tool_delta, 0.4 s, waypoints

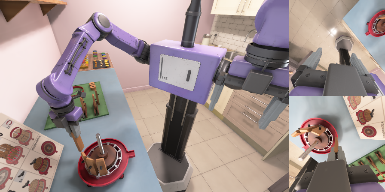R -268 417 346, 0 100 0, -99 0 13, 10. L 223 201 235, 0 100 0, -81 0 58, 94. Base. Camera 1468, 1 56 83, 100 -2 0

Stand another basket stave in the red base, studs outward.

R530463511499501462490 L500500500 B500500500
